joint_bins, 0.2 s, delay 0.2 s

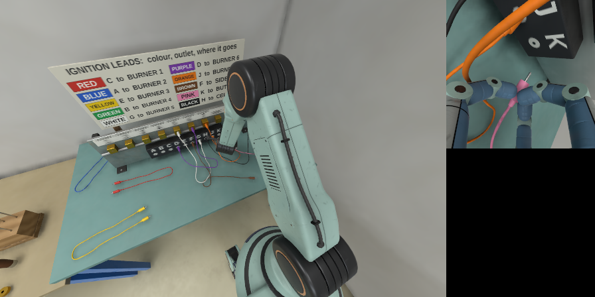R joints -3 38 120 37 -33 30, 567 -55 898, 66 -29 -69, 18 -83 53, 4, tips 0 -14 134, 4 2 128, -7 10 133. Torso joints 301. Base. Camera 40 181 1547, 57 -24 -78, -38 -92 0

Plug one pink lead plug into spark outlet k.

128 120 126 168 129 90 0 128 129 127 127 128 127 129 128 127 128 128 128 128
